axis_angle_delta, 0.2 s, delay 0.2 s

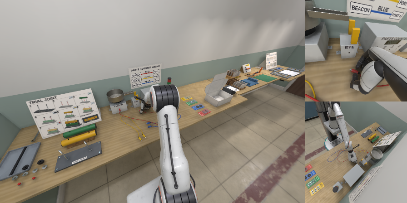R 762 -116 0, 9 36 -93, 84 -53 -12, 8, tips 24 45 155, 25 87 156, 9 62 105, -14 57 94, -30 56 84. Base. Camera 20 117 707, 71 -35 -60, -44 -90 0

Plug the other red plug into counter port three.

position: -0.1 0.1 -0.3; rotation: 0.51 0.86 0.08 0.3; gripper: 0.1; thumb: 0.0 0.5 0.0; index: 0.0 -0.4 0.1; middle: 0.0 0.1 0.0; ring: 0.0 0.0 -0.1; little: 0.0 0.0 0.0
base: 0.0 0.0 0.0
